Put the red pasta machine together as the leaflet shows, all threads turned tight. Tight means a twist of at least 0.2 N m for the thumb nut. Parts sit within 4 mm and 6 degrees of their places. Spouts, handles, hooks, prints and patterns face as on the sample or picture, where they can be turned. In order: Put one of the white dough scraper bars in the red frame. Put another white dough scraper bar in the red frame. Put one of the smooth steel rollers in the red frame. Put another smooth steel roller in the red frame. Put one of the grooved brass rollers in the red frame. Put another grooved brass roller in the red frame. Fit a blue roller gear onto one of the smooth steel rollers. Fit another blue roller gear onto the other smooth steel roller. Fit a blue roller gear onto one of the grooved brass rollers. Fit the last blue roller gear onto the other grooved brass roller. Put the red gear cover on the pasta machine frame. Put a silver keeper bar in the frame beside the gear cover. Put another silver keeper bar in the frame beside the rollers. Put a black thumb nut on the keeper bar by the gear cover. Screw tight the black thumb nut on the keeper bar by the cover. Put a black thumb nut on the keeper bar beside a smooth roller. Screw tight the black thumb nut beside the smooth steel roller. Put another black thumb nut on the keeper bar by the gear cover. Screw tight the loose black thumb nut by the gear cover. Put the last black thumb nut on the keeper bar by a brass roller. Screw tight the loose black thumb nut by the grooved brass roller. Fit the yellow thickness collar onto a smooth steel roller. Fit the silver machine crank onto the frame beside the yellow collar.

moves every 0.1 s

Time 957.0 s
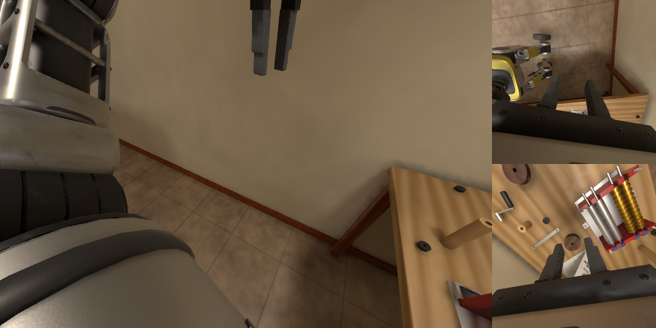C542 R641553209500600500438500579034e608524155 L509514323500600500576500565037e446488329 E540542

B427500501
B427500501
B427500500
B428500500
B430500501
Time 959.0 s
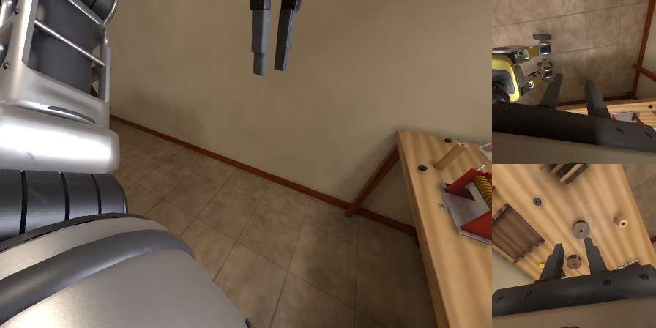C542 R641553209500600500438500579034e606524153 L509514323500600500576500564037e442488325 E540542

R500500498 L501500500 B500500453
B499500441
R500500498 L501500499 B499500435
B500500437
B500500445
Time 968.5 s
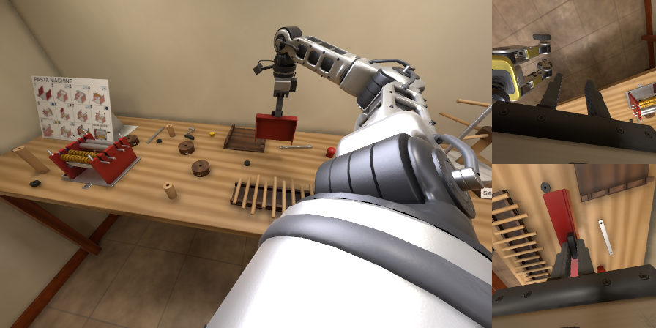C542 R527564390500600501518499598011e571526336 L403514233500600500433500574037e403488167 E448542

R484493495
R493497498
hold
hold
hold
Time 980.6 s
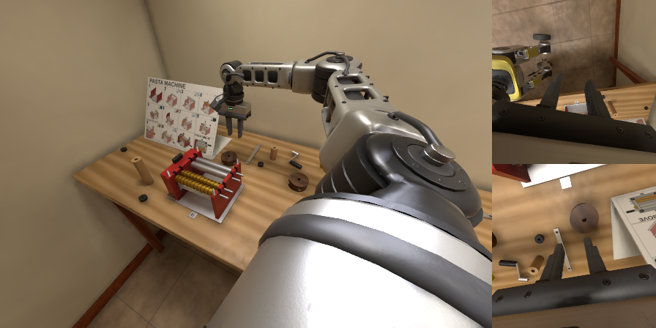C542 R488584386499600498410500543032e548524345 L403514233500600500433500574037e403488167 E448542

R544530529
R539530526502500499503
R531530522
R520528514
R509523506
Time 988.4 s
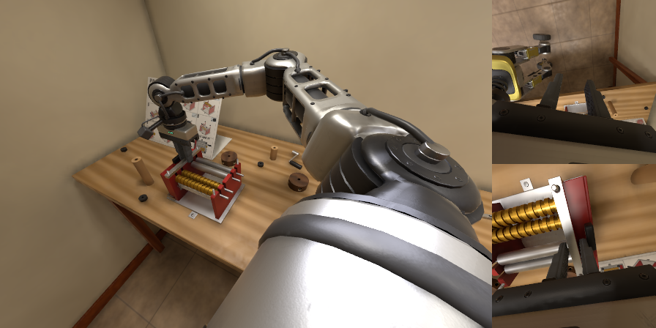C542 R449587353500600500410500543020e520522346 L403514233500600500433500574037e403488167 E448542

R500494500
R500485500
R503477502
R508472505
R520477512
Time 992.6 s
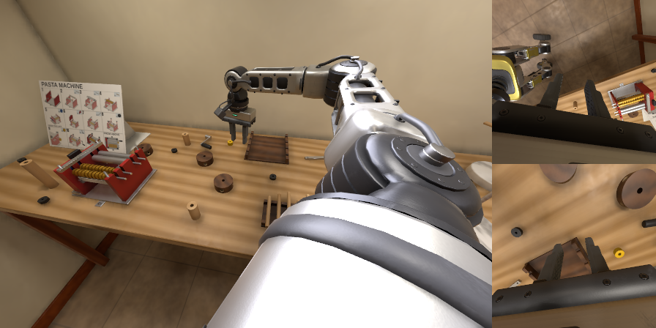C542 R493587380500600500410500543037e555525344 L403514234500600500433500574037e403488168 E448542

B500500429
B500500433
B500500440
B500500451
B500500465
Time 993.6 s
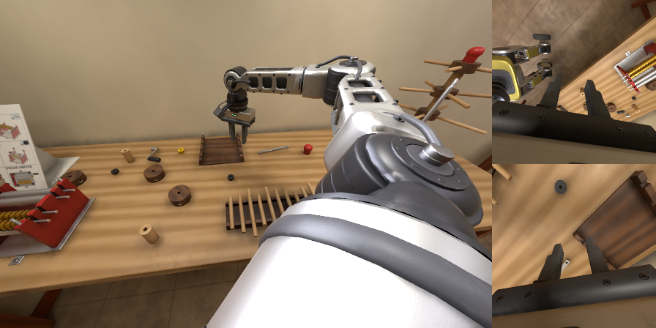C542 R492587380499600500410500543037e554525344 L403514233500600500433500574037e403488167 E448542

hold
hold
hold
R506502504500503500500
R514504509500508500500
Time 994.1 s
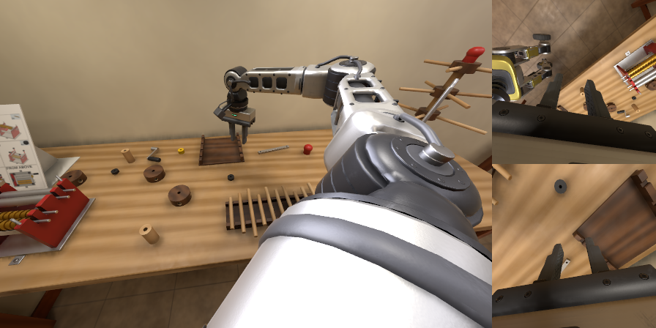C542 R493587381499600500411500545037e555525344 L403514233500600500433500574037e403488167 E448542

R525507515500513500500
R534509520500518500500
R540511525500521500500
R543512527500523500500
R545512527500524499500
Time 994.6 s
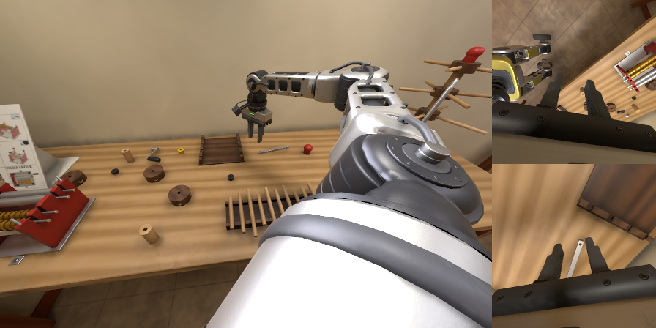C542 R511592392499600500430500572037e561528341 L403514233500600500433500574037e403488167 E448542

R545512528500524499500
R544513527501524500500
R541513525501522500500
R532515520500517499500
R520518513500511499500
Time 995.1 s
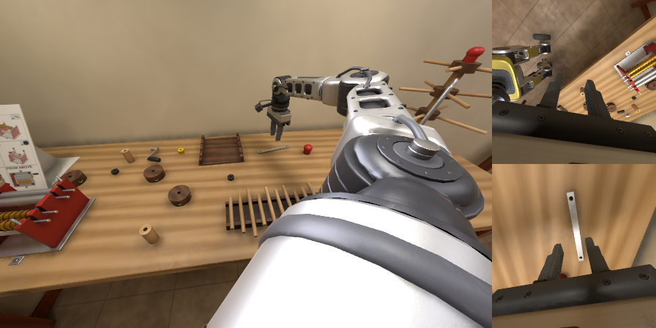C542 R532599405500600500463500593037e561530341 L403514233500600500433500574037e403488167 E448542

R509518506
R503515502
R500509500
hold
hold
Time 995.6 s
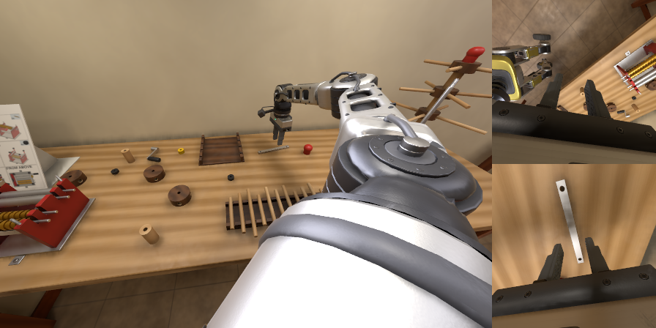C542 R535606407500600500469500595037e559531342 L403514233500600500433500574037e403488167 E448542

hold
R500506500
R500513500
R499519500500500501500
R499522501
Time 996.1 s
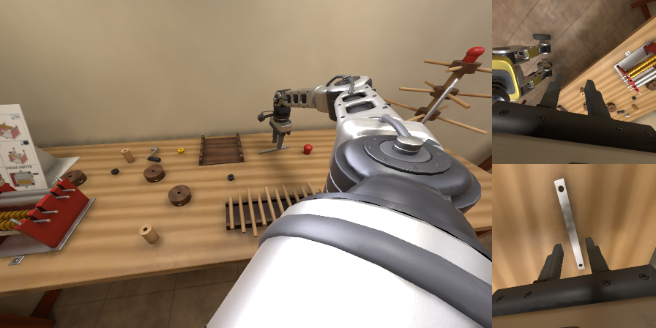C542 R535612407499600500469500595037e558533343 L403514233500600500433500574037e403488167 E448542

R500519501
R500514500
R499507500
R500502500
hold
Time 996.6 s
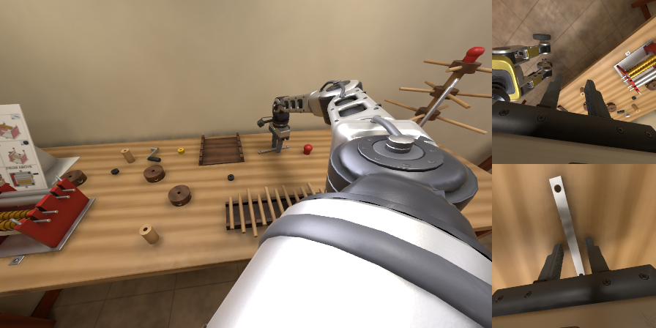C542 R535617407499600500469500595037e555535343 L403514233500600500433500574037e403488167 E448542

R500500500500500500463
R500500500
hold
hold
R500499500
R500494500
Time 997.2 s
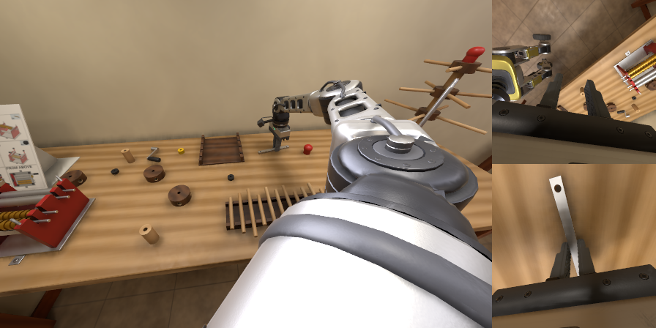C542 R535617407499600500469500595013e555535343 L403514233500600500433500574037e403488167 E448542

R500488500e504492499
R500481500
R500475500
R500471500
R500471500
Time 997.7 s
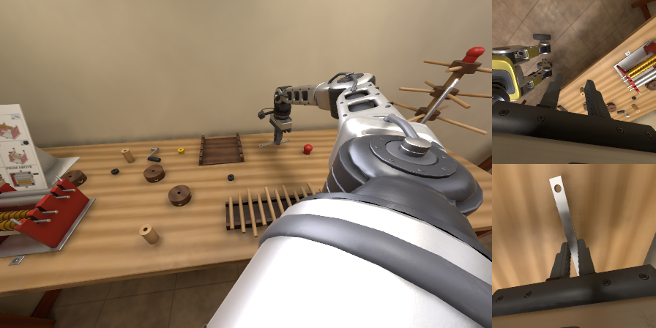C542 R535606407499600500469500595013e559531342 L403514233500600500433500574037e403488167 E448542

R500477500
R500485500
R500493500
hold
hold
hold
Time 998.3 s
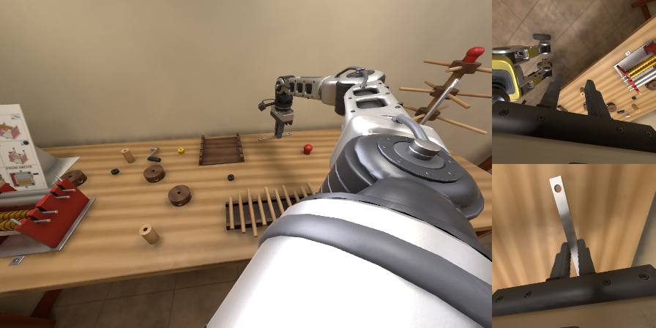C542 R535599407499600500469500595013e561529341 L403514233500600500433500574037e403488167 E448542

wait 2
B501500504
B505500514
B511500528
R498500500 B517501542
R497500500 L498501500 B522501554
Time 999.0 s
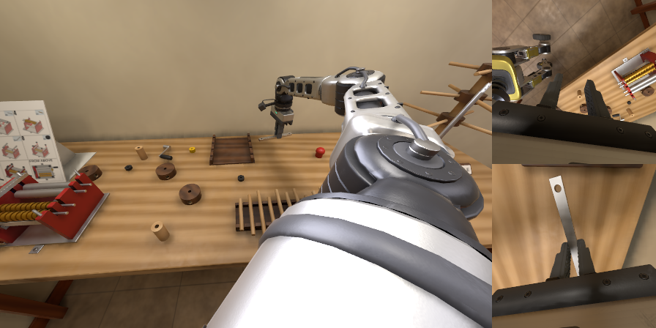C542 R535599407499600500469500595013e560529341 L403514233500600500433500574037e403488167 E448542

B526501564
R498499500 L499500499 B528502570
L500500499 B529502573
R499499500 B528502573
B527502569
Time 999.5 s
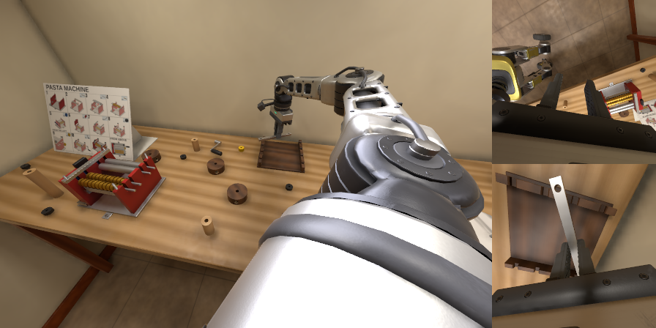C542 R535599407500600500469500595013e561529342 L403514233500600500433500574037e403488167 E448542

B525502562
R501500500 B521501553
B516500542
R502500499 L501499500 B510500528
B505500513
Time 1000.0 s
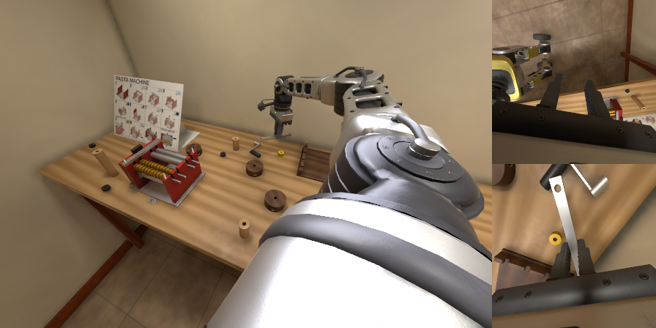C542 R535599407500600500469500595013e561529341 L403514233500600500433500574037e404488167 E448542

R503499500 L501500501
hold
R501500500
hold
hold
hold
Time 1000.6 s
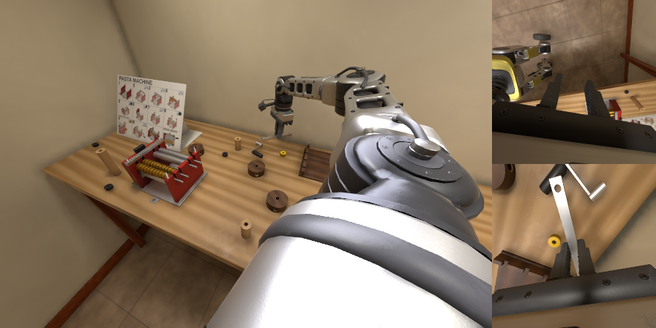C542 R535599407499600500469500595013e561529341 L403514233500600500433500574037e403488167 E448542

R494496496500498500500
R485491491500496500500
R474484484500492500500
R466480478500490500500
R460476474500488500500
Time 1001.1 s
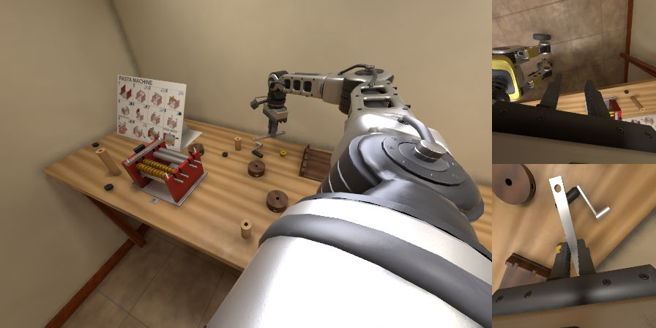C542 R525593401500600500459499591013e563528340 L403514233500600500433500574037e403488167 E448542

R457474472500487500500
R455473472499487500500
R455474472499487500500
R454476472500487500500
R454479471500487500500
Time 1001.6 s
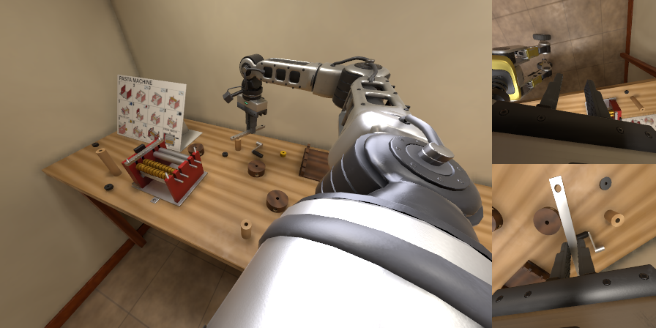C542 R501579386500600501438499579013e559526342 L403514233500600500433500574037e403488167 E448542

R453483470499486500500e477488507
R452487469499486500500
R451492469500487500500
R451496469500487501500
R450499469500487501500
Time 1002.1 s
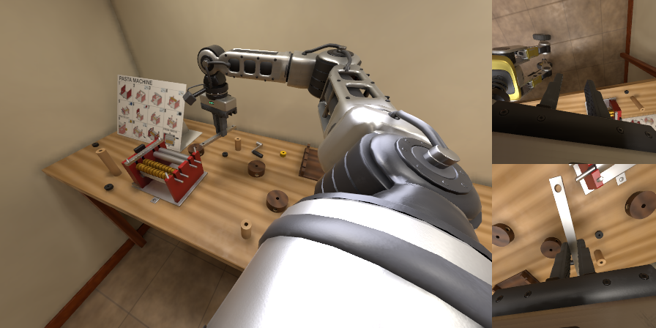C542 R478573371500600500422500563013e544521346 L403514233500600500433500574037e403488167 E448542

R450500469500487500500
R452500469500487500500
R455501471500488500500
R465506478500490501500
R476512485499494501500
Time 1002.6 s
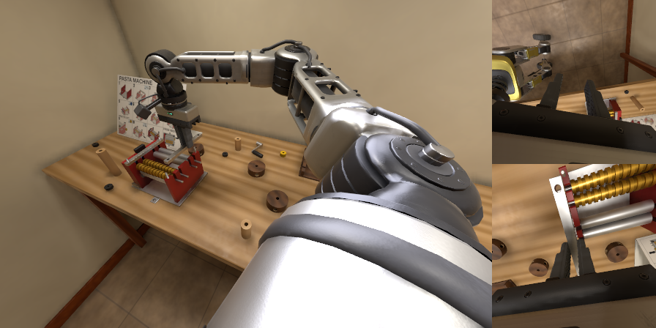C542 R453574355500600500410500543013e523519347 L403514233500600500433500574037e403488167 E448542

R488516493499497500500
R496516498500499500500e494503500
R500510500
hold
hold
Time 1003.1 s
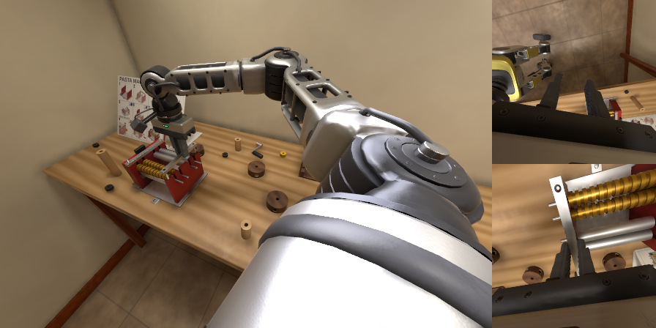C542 R448581352500600500408500539013e520522346 L403515233500600500433500574037e403489167 E448542

hold
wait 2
R501501500
R501503499
R501505498
R500505499
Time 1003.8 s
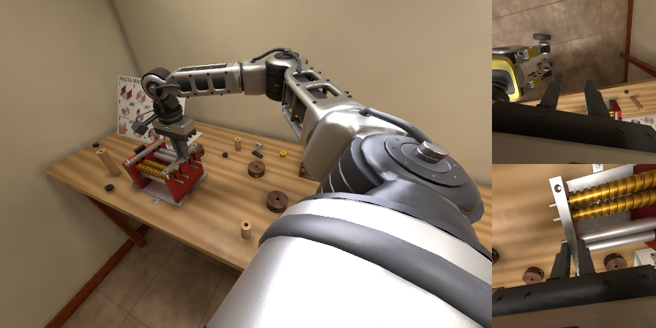C542 R448582351500600500408500539013e520522346 L403515233500600500433500574037e403489167 E448542

R500505500
R500506500
R500506500
R500505500
R500505500
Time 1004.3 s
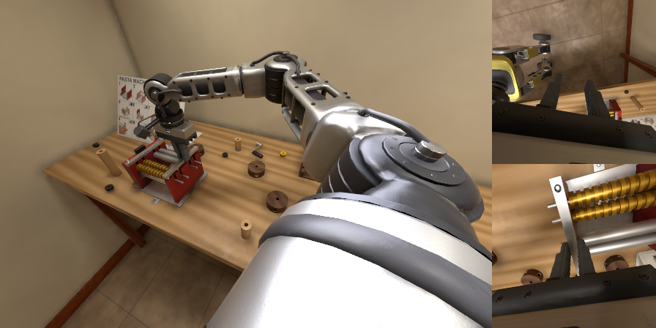C542 R448585352500600500408500539013e520523347 L403515233500600500433500574037e403489167 E448542

R500505500
R500505500
R500505500
R500505500
hold
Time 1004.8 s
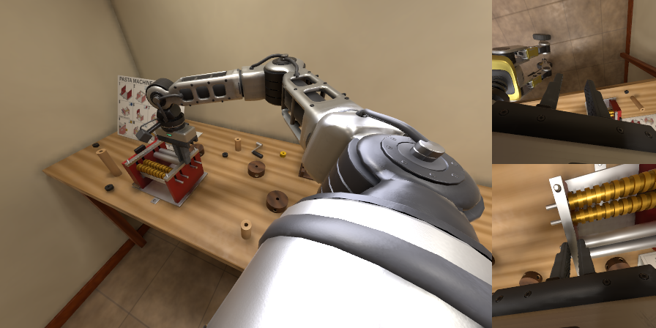C542 R448588352500600500408500539013e520524347 L403515233500600500433500574037e403489167 E448542

hold
R500501500500500500510
R500501500500500500507
hold
hold
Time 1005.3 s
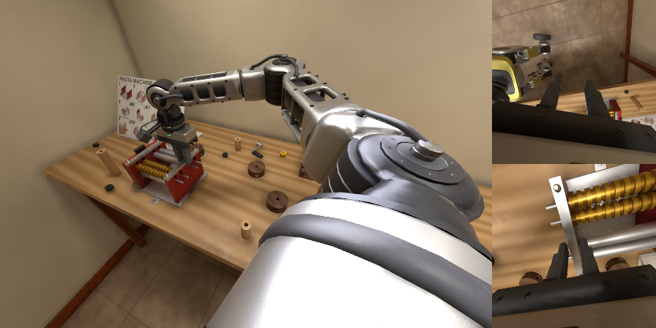C542 R448588352500600500408500539020e520525347 L403515233500600500433500574037e403489167 E448542

hold
R500493500
R500484500500500500507
R499474501501499500500
R497467503502498500520
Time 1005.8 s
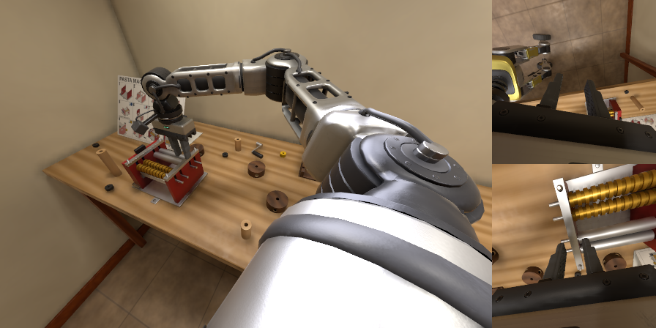C542 R448580352500600501407499538041e520522346 L403515233500600500433500574037e403489167 E448542

R494472506503497501500
R492483509504495501500
R493493508503495501500
hold
hold
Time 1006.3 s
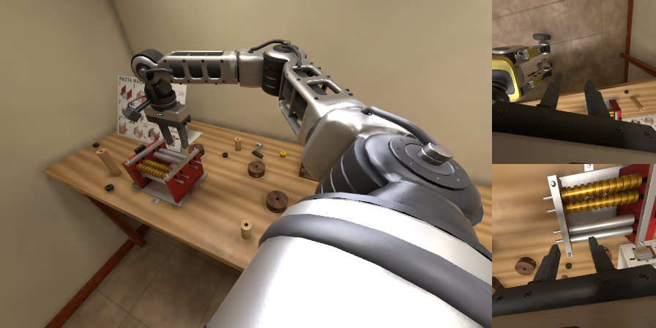C542 R445573355498600505405496532047e518519346 L403515233500600500433500574037e403489167 E448542

hold
R500500500
hold
B500500507
B500500522
B500500539
L499500498 B500500553
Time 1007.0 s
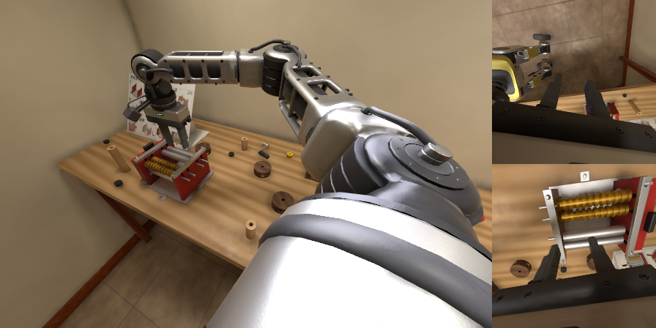C542 R445573355498600505405496532047e516519346 L403515233500600500433500574037e404489165 E448542

R499500499 B500500560
R499500499 B500500558
B500500548
B500500532
R501500501 L501500501 B500500514
